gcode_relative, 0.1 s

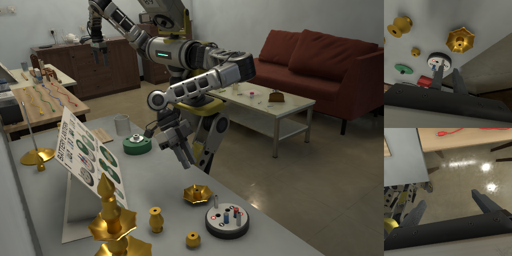R 160 -554 276, 0 0 -100, 0 -100 0, 110. L 408 503 147, -12 48 -87, -97 -24 0, 22. Base. Camera 904 1127 614, -58 -70 -41, -75 66 -6

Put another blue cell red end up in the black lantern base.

T2 G91 G1 X3.3 Y-27.8 Z6.3 A-2.4 B-0.7 C-0.1 S21.9
